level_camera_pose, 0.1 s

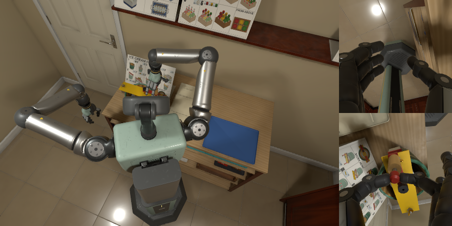R -62 990 822, -1 100 -4, -51 -4 -86, 11, tips 0 -17 129, 23 78 145, 0 13 131, -23 78 145. L -498 1157 675, 1 100 0, 74 -1 67, 38, tips 0 29 145, 23 -27 146, 0 -27 146, -23 -27 146. Base. Camera 1327, 2 85 53, 100 -3 0
R485748456499600496449496414011t500500500i500500500m500500500r500500500 L375789419501600500574499567038t500500500i500500500m500500500r500500500 B500500500

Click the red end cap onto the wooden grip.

R484748456499600496449496414000t500503498m500494497 L375789419500600500574499567038
